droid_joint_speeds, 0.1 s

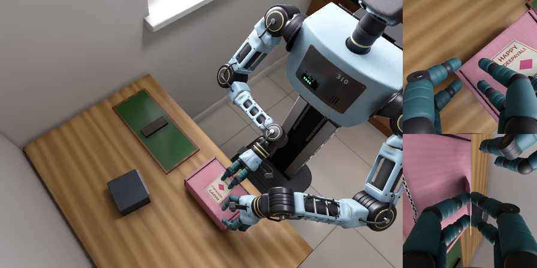R joints 26 17 -72 112 -29 -85 73, 472 4 130, 88 0 -47, 47 0 88, 0, tips 18 -5 131, 19 6 132, -19 6 130, -19 -6 130. L joints 37 29 -40 101 46 -80 94, 548 90 142, 37 -35 -86, -64 -76 3, 22, tips 18 19 132, 19 -19 131, -19 -19 131, -19 19 131. Torso joints 783. Base. Camera 776 160 1079, -32 -33 -89, -77 64 4

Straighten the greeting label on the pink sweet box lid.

[-0.05, -0.02, 0.01, -0.08, 0.04, 0.04, 0.02, 1.00, 0.000, 0.000, 0.000, 0.000, 0.000, 0.000, 0.000, 0.000, 0.000, 0.000, 0.000, 0.000, 0.20, -0.41, -0.16, -0.29, -0.33, -0.42, 0.69, 0.81, 0.000, 0.000, 0.000, 0.000, 0.000, 0.000, 0.000, 0.000, 0.000, 0.000, 0.000, 0.000, 0.000, 0.000, 0.000, 0.00]
